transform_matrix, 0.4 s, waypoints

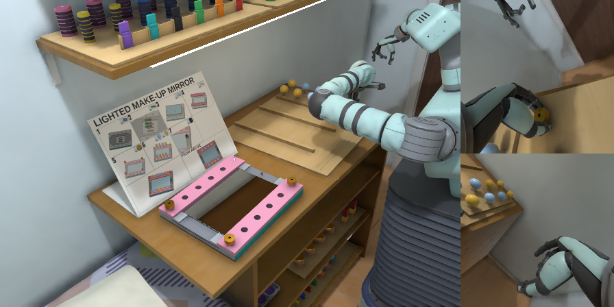R 467 -427 137, 0 1 -100, 100 -9 0, 34, tips 15 6 105, 18 73 105, 4 32 88. L 478 -201 22, 0 0 -100, -58 82 0, 25, tips 13 -19 104, 18 -57 105, 3 -58 105. Base. Camera -22 1177 754, 53 -64 -56, -79 -62 -5
right matrix: 0.086 0.996 0.002 0.467 0.996 -0.086 0.008 -0.427 0.008 0.001 -1.000 0.137; gripper: 0.034; thumb: 0.015 0.006 0.105; index: 0.018 0.073 0.105; middle: 0.004 0.032 0.088
left matrix: -0.818 -0.575 0.003 0.478 -0.575 0.818 -0.003 -0.201 -0.001 -0.005 -1.000 0.022; gripper: 0.025; thumb: 0.013 -0.019 0.104; index: 0.018 -0.057 0.105; middle: 0.003 -0.058 0.105
base: 0.000 0.000 0.000

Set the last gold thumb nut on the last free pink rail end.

right matrix: 0.086 0.996 0.002 0.467 0.996 -0.086 0.009 -0.426 0.009 0.001 -1.000 0.137; thumb: 0.015 0.006 0.104; index: 0.017 0.072 0.105; middle: 0.005 0.031 0.089
left matrix: -0.818 -0.575 0.003 0.479 -0.575 0.818 -0.003 -0.201 -0.001 -0.004 -1.000 0.024; gripper: 0.007; thumb: 0.014 -0.029 0.102; index: 0.017 -0.052 0.104; middle: 0.003 -0.055 0.104
